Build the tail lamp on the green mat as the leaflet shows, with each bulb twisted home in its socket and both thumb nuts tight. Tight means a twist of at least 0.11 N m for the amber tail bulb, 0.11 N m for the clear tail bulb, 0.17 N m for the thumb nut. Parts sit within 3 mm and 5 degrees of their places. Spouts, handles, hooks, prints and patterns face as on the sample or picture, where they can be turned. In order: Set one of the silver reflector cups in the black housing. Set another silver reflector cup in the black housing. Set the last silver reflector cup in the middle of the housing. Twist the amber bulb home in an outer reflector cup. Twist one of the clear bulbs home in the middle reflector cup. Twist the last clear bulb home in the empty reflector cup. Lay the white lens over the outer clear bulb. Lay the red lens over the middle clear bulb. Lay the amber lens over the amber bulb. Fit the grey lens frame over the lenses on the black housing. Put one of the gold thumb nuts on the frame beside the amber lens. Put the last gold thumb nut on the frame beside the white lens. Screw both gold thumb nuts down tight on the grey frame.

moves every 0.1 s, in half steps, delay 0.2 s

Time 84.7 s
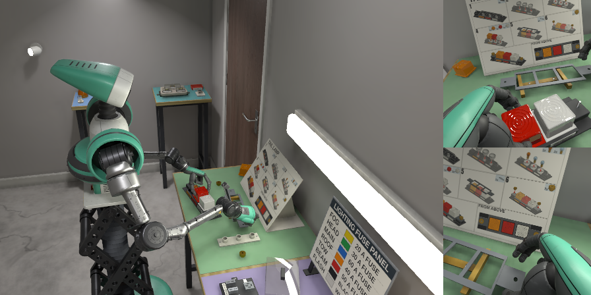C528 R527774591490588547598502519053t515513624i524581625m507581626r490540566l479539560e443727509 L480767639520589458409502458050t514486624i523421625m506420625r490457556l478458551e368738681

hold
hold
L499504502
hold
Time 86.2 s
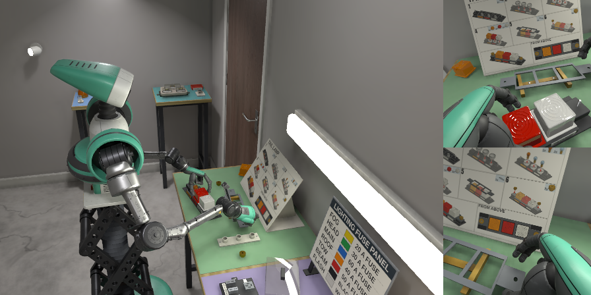C528 R527774591490588547598502519053t515513624i524581625m507581626r490540566l479539560e443727509 L480766639520589459409502459066t515494625i523413625m506413625r490459558l478458553e369738682

L543458550497480497500r500500502l500500502
L557478569497474495500r500500502l500500502e535502500
L564494580497472495500r500500502e538500499
L566500580497470495500t500499500r500500502e542502494
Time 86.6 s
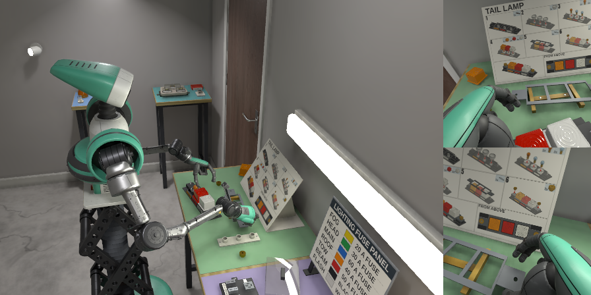C528 R527774591490588547598502519053t515513624i524581625m507581626r490540566l479539560e443727509 L487757647526588460414502449069t515496625i523412625m506411625r490460563l478460558e373738682

L566502580497470497500r500500502l501501501
L566504580497470495500
L566504580497470495500
L566504580497470495500
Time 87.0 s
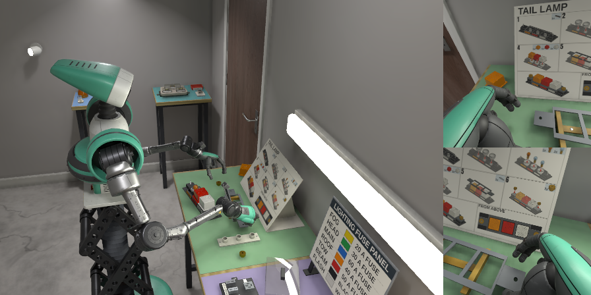C528 R527774591490588547598502519053t515513624i524581625m507581626r490540566l479539560e443727509 L503757666538586464428503430068t515495625i523412625m506411625r490460566l479461560e385738680

L566504578497472495500
L566504578497472495500
L566504578497470495500
L566504580499470496500
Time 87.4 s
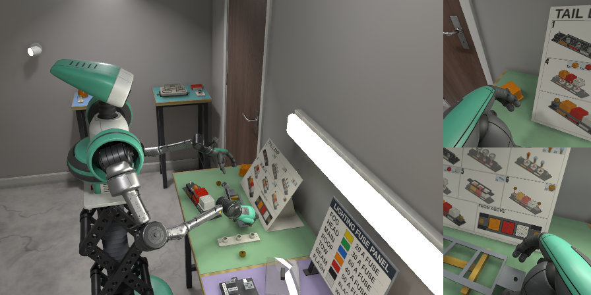C528 R527774591490588547598502519053t515513624i524581625m507581626r490540566l479539560e443727509 L518757683547583471444502417068t515495625i523412625m506411625r490460566l479461560e397737678

L566506578499470496500
L563510575497470495500e570466496
L553524560497474495500e558466501
L537534544499480496500e543470509
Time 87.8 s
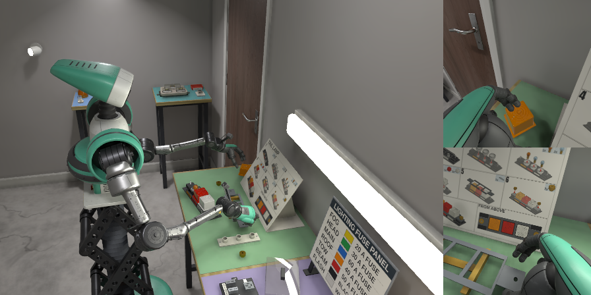C528 R527774591490588547598502519053t515513624i524581625m507581626r490540566l479539560e443727509 L532759700555581479463501407068t515495625i523412625m506411625r490460566l479461560e411731676

L518526524501488498500e523482507
Le507492504
hold
hold
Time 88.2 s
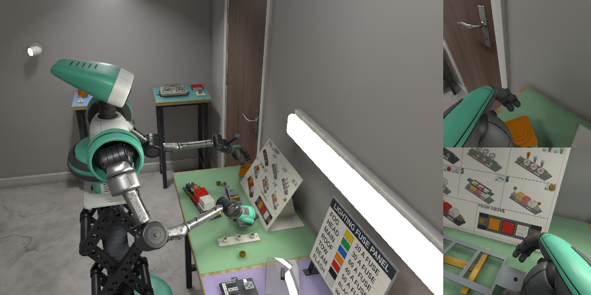C528 R527774591489588547598502519053t515513624i524581625m507581626r490540566l479539560e443727509 L538763707558580484471501404068t515495625i523412625m506411625r490460566l479461560e417727677

L500520500
L499538502
L500546500500498500500
L498542499
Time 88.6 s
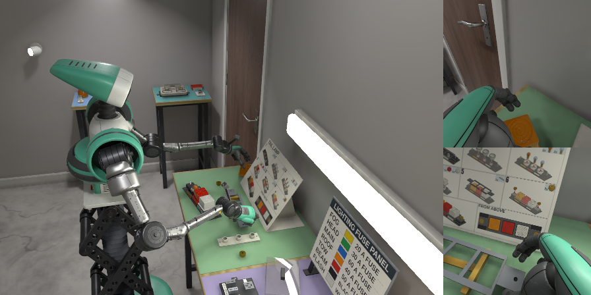C528 R527774591490588547598502519053t515513624i524581625m507581626r490540566l479539560e443727509 L537766707558580484471501404068t515495625i523412625m506411625r490460566l479461560e417727677

L498526499
hold
hold
hold
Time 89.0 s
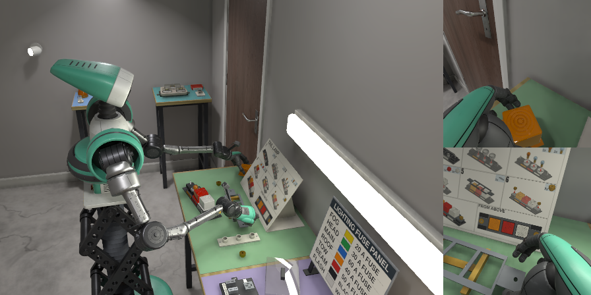C528 R527774591489588547598502519053t515513624i524581625m507581626r490540566l479539560e443727509 L537773707558580484472501404068t515495625i523412625m506411625r490460566l479461560e418727676

Lt500495500i500505500m500506500
Lt500490500i500511500m500511500
Lt500498500i500501500m500501500
Lt500491499i500504500m500504499r500500498l500500498
Lt500502500i500504500m500504500r500501500l500500499
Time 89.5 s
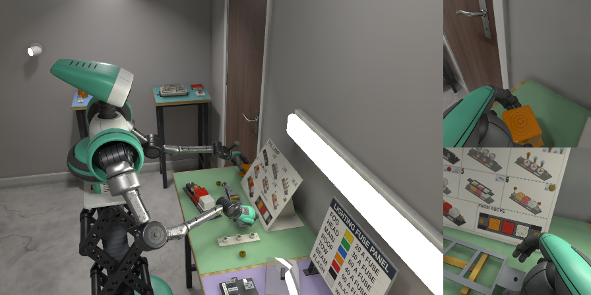C528 R527774591489588547598502519053t515513624i524581625m507581626r490540566l479539560e443727509 L537773707558580484472501404056t515489625i524417626m506417625r490460566l479461560e418727675

L500500500t500495500i500505500m500505500r500500499
Lt501488499i500506499m500506499r500499498l500499498
Lt501480497i499507499m500507498r500500497l501500497
L497490497500502500500r500500497l501500497
L490470491500504500500t501480497i499510499m500510498r500500497l501500498
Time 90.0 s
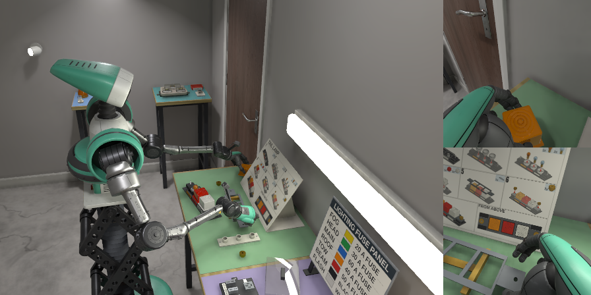C528 R527774591490588547598502519053t515513624i524581625m507581626r490540566l479539560e443727509 L537773707558580484472501404051t515487625i524421625m506421625r490459564l479461558e418727675

L471460479500510500500r500500497l500500498
L445464461500520500500r500500497l500500498
L425474444500528500500l500500498e408534529
L419480436500532500500r500499497l500499498e402526534
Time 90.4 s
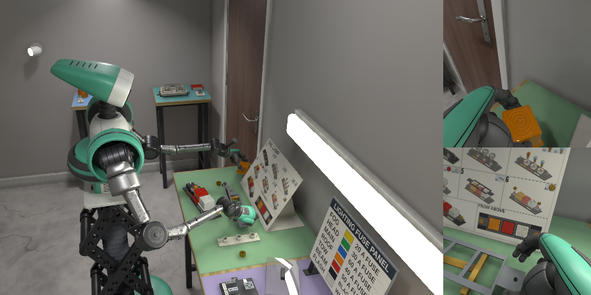C528 R527774591489588547598502519053t515513624i524581625m507581626r490540566l479539560e443727509 L533767703557580482467502406050t515486624i523421625m507420625r490460560l479461555e414730677

L419484434500532500500e407516531
L419484434500532500500e412508528
L419484436498532499500r499499499l500499499e414500529
L419486436498532501500e418492532
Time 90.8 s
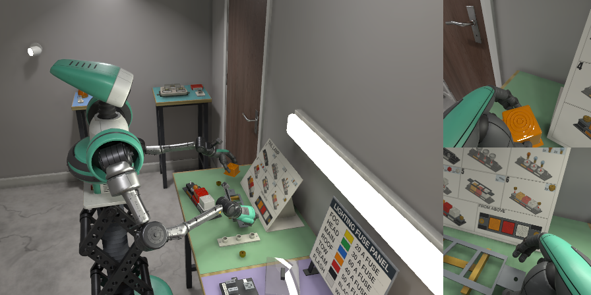C528 R527774591489588547598502519053t515513624i524581625m507581626r490540566l479539560e443727509 L516764690552580471448502415050t515486624i523421625m507421625r491459557l479460552e395735683

L419486436498530501500e423484533
L419486434500530500500r500498499l500499499
L419486434500532500500
L421486437500532500500
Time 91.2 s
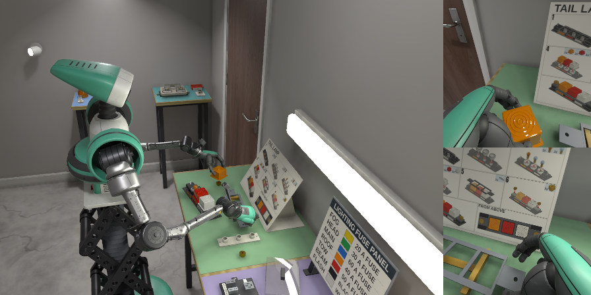C528 R527774591489588547598502519053t515513624i524581625m507581626r490540566l479539560e443727509 L498761676544580460431502428050t515486624i523421625m507421625r490458556l478459551e377734689

L421488437498532499500
L419492436498532501500
L431508444499526502500
L453534461500518500500e467478511
